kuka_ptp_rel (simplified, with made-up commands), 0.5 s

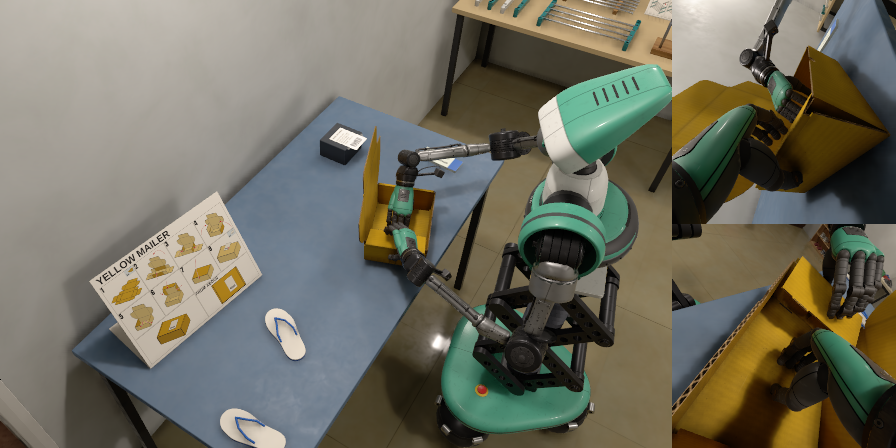R joints 49 27 -50 84 80 -78 -63, 475 -43 17, 0 0 -100, -17 98 0, 30, tips 15 25 124, 21 68 125, 4 71 125, -13 72 122, -27 74 109. L joints 0 24 -7 119 70 -50 -77, 468 99 77, 59 -29 -75, -15 88 -45, 58, tips 15 -9 125, 21 -82 125, 4 -81 125, -12 -78 122, -27 -79 109. Torso joints 246. Base. Camera 207 1252 1462, 24 -62 -74, -93 -37 0

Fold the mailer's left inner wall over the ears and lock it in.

R: PTP_REL {A1 0.38, A2 0.32, A3 -0.74, A4 -0.16, A5 0.61, A6 0.51, A7 -0.09}
R: GRIP(33.6)
L: PTP_REL {A1 9.11, A2 1.33, A3 -2.62, A4 -8.33, A5 8.21, A6 -9.41, A7 5.55}
L: GRIP(37.6)
L: SET_thumb({thumb_x 0.9, thumb_y -4.7, thumb_z 0.2})
L: SET_index({index_x -0.3, index_y 3.2, index_z 0.0})
L: SET_middle({middle_x 0.7, middle_y 4.2, middle_z -0.5})
L: SET_ring({ring_x 0.1, ring_y 4.8, ring_z 0.1})
L: SET_little({little_x 0.1, little_y 3.9, little_z 0.0})
